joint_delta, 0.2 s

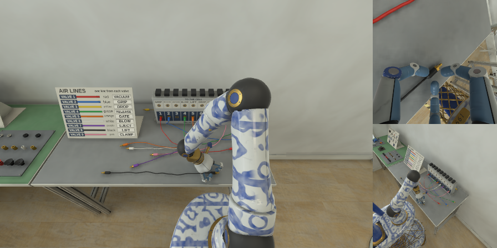R joints 3 40 34 132 115 -57 56, 350 15 872, -1 -54 -84, -87 -41 27, 27, tips 0 -21 133, 18 11 133, -19 11 132. Torso joints 572. Base. Head 0 48. Camera 19 151 1594, 67 0 -74, 0 -100 0

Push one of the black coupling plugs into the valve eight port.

R493519485500476511520499t500500500i501500500m500500500 B500500500 E500500
